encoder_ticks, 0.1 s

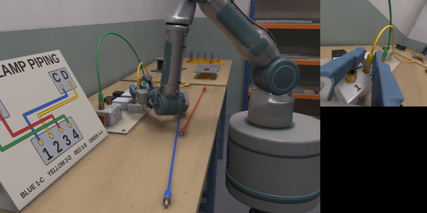R joints -33 40 133 -102 89 -7, 522 29 87, 71 -71 0, -71 -71 1, 23. Torso joints 125. Base. Camera 21 1154 374, 33 -90 -28, -94 -35 0
1674,2505,3564,885,3058,1973,23,125,0,0,2048

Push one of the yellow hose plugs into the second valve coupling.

1674,2505,3564,885,3058,1972,23,125,0,0,2048
